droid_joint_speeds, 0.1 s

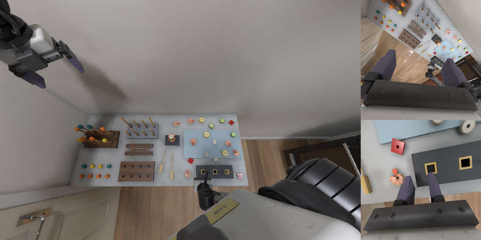R joints -28 20 -54 107 -43 -77 -84, 118 -115 72, 44 -25 -86, -50 -86 0, 30. L joints 107 26 -92 79 -76 98 -127, 593 134 637, 0 0 -100, 0 -100 0, 94. Torso joints 741. Base. Head -30 69. Camera 208 -28 924, 31 -18 -93, -50 -86 0

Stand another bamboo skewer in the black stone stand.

[0.31, -0.26, 0.16, 0.00, 0.93, -0.18, -0.52, 0.68, 0.00, 0.00, 0.00, 0.00, 0.00, 0.00, 0.00, 0.00, 0.000, 0.000, 0.000, 0.00, 0.00, 0.00]
